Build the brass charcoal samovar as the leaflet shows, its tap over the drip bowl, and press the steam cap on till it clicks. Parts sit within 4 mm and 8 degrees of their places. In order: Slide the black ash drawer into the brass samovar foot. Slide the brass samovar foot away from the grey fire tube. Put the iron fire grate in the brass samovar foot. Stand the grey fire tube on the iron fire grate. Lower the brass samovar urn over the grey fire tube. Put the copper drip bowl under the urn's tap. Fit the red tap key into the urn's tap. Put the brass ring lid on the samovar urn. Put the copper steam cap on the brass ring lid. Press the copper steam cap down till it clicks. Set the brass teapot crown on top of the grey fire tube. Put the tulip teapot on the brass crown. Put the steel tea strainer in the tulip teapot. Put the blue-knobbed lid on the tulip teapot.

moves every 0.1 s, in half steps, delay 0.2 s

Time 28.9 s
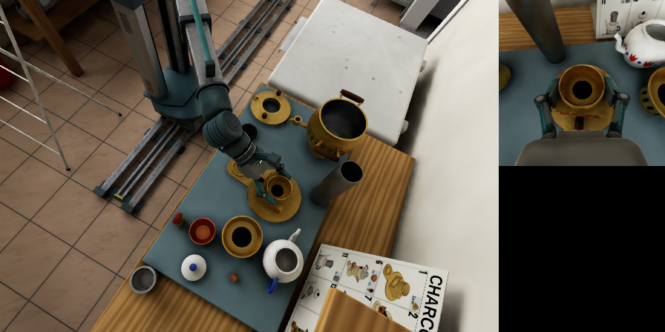C566 R537660306571557459450500413071e489624353

hold
hold
hold
R496496503500500500515
hold
hold
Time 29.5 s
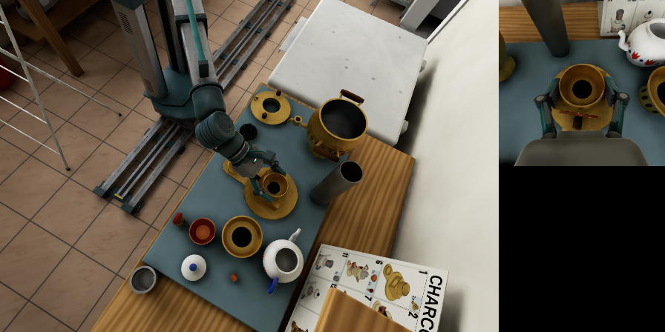C566 R536660308573557462454500411070e488624353

hold
hold
hold
hold
hold
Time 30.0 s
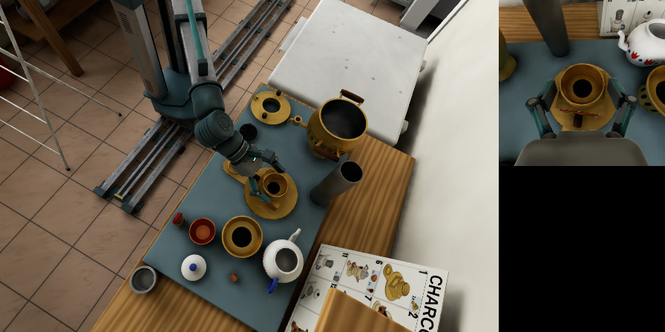C566 R535660308573557462454500411086e487624353

R490480506
R478460515
R463450541500504500500
R457454570500510500500
R455472598502518501500
R455484619502522501500
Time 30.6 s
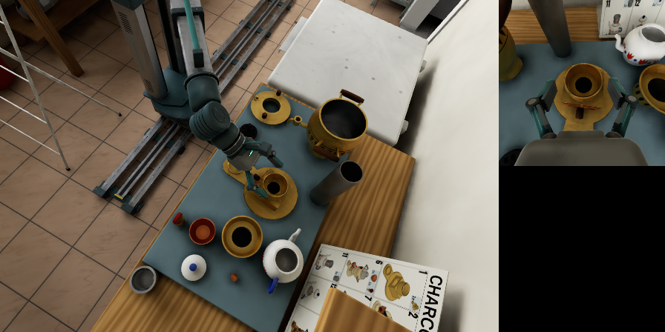C566 R531653313572557461452500412086e484618359

R456494629500524500500
R457500634500526500500
R456502636500526500500
R459502635502526501500
R460502629502524501500
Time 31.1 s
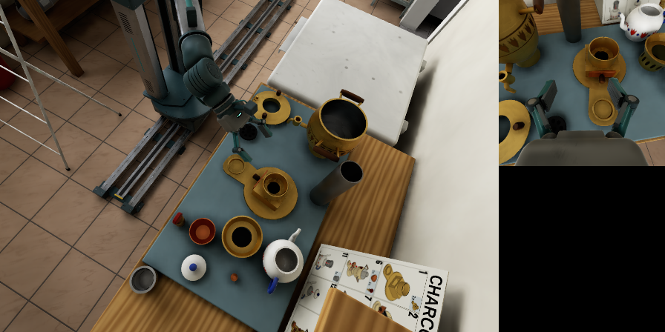C566 R522651338565558450439500421086e478616390

R462502618502522501500
R469502597502518501500
R476502571502514501500
R487500543
R493500521500504500500
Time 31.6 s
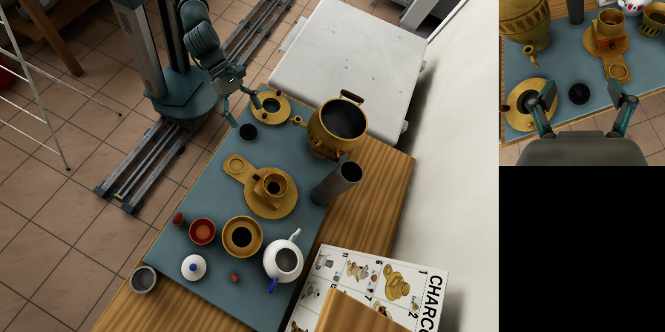C566 R515652360556558442428501431086e475616417

hold
R499500502
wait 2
R509520491500500500460
R516540484499500502460
R522554478499500502460
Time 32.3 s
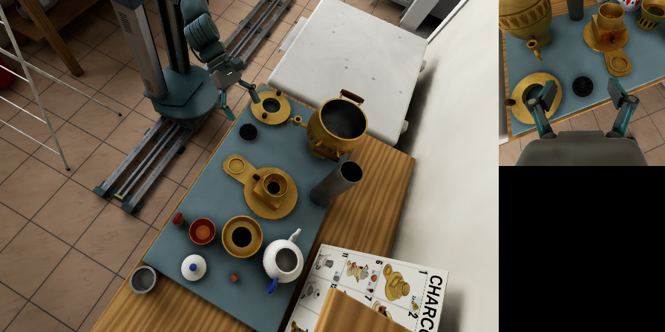C566 R514652362555558441427501432086e475616420

R519556478
R517550482500500500461
R512544486
R509530491
hold
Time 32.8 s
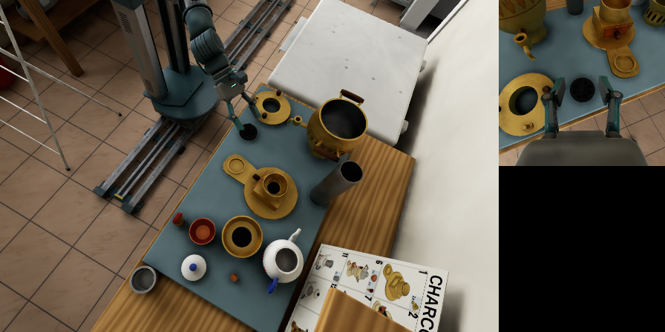C566 R517662359555558440427500432043e478625415

hold
hold
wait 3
R500500500500500500462
hold
hold
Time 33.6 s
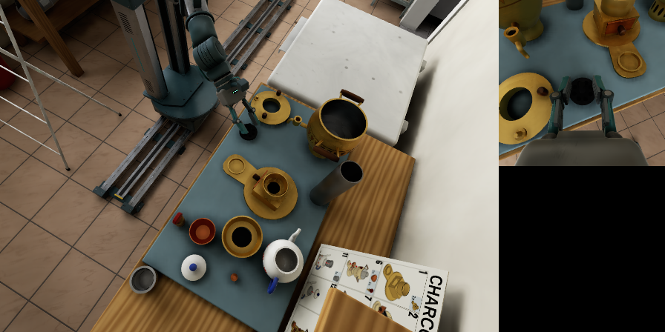C566 R518664358555558440427500432038e479626415

hold
hold
hold
hold
hold
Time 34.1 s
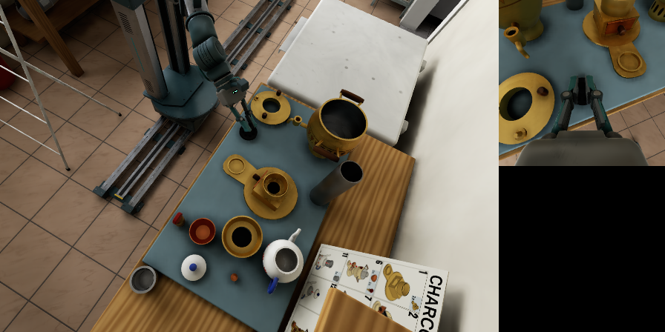C566 R518664358555558440427500432011e479626415

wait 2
R502476497
R504452489
R512434461
R523428430
R531428403
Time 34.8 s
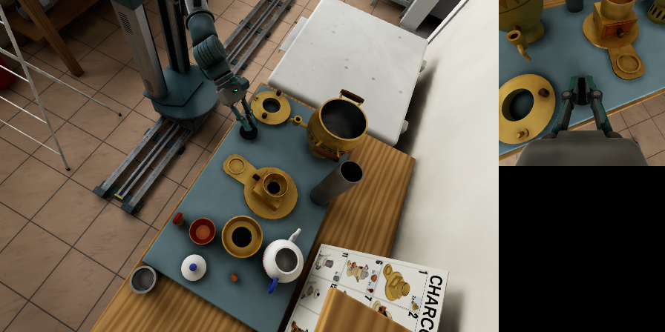C566 R519660357555559441427500432011e479622413

R536428390
R539430384
R540434383
R542440379500498500500
R541450376
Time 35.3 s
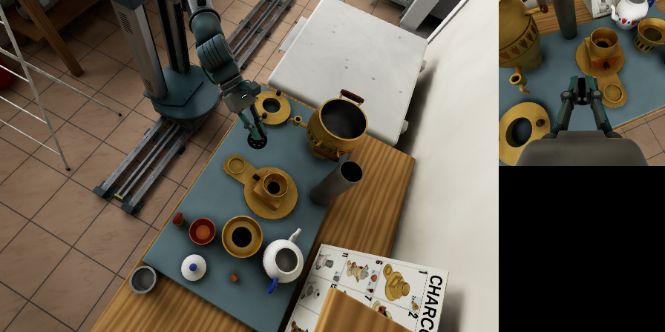C566 R525646338555559441427500432011e486611393

R539472380
R536494390
R531512412
R523518435
R514514462
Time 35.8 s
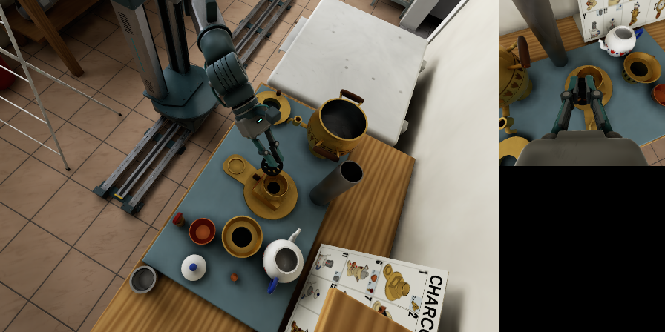C566 R533640314555559441427500431011e494606370

R506508481
hold
hold
hold
R500510500
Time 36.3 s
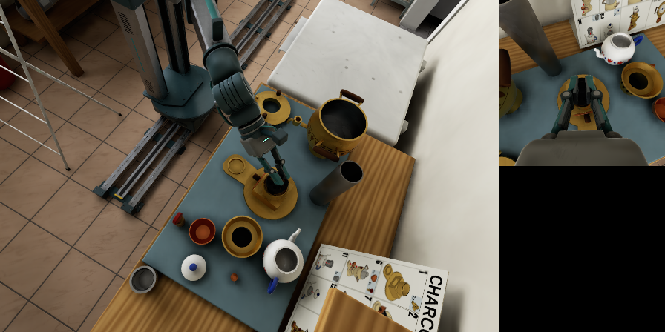C566 R535642308556559441427500431011e496608365

R500520500
R502528501
R502532501
R501538503
R499542502
